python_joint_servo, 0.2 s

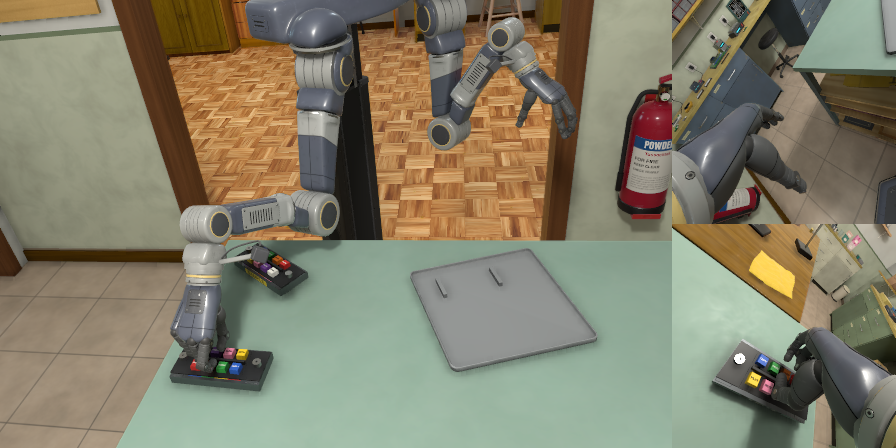R joints 71 34 10 80 7 -79 -21, 240 -708 48, 0 0 -100, 50 -86 0, 11, tips 17 29 107, 18 65 108, 7 44 65, -10 42 58, -22 41 53. L joints -23 11 26 138 -3 -111 -6, 371 200 138, 0 0 -100, -100 0 0, 96, tips 15 12 123, 21 -106 124, 4 -106 125, -13 -107 122, -28 -104 102. Torso joints 559. Base. Camera 940 -1014 775, -62 56 -55, 72 68 -12
right.servo_j([1.237, 0.589, 0.180, 1.401, 0.128, -1.373, -0.361])
right.gripper.move(0.011)
right.move_thumb(0.017, 0.029, 0.107)
right.move_index(0.018, 0.065, 0.108)
right.move_middle(0.007, 0.044, 0.065)
right.move_ring(-0.010, 0.042, 0.058)
right.move_little(-0.022, 0.041, 0.053)
left.servo_j([-0.403, 0.199, 0.461, 2.403, -0.045, -1.936, -0.110])
left.gripper.move(0.096)
left.move_thumb(0.015, 0.012, 0.123)
left.move_index(0.021, -0.106, 0.124)
left.move_middle(0.004, -0.106, 0.125)
left.move_ring(-0.013, -0.107, 0.122)
left.move_little(-0.028, -0.104, 0.102)
torso.move(0.559)
base.move(0.000, 0.000, 0.000)

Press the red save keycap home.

right.servo_j([1.263, 0.605, 0.189, 1.426, 0.139, -1.422, -0.389])
right.gripper.move(0.010)
right.move_thumb(0.017, 0.030, 0.107)
right.move_index(0.017, 0.065, 0.108)
right.move_middle(0.006, 0.043, 0.072)
right.move_ring(-0.010, 0.040, 0.062)
right.move_little(-0.022, 0.040, 0.056)
